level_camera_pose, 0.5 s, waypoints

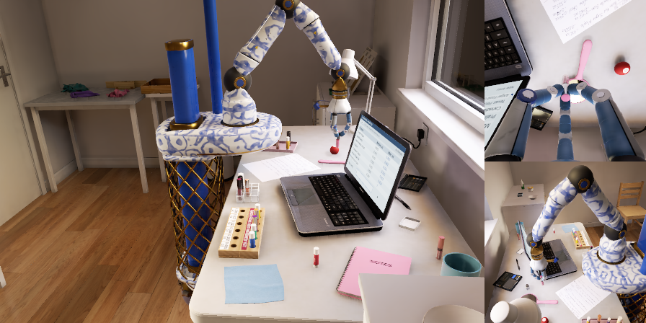R 369 538 1606, -1 100 -1, 61 1 79, 9, tips 0 -12 146, 12 6 146, -11 6 146. Base. Camera 695, -2 37 93, 100 5 0
R592634651499600499561501579009t500500500i500500500m500500500 B500500500

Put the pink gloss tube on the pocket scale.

R621637652500600499561500579000t500511494i483492490m517491490
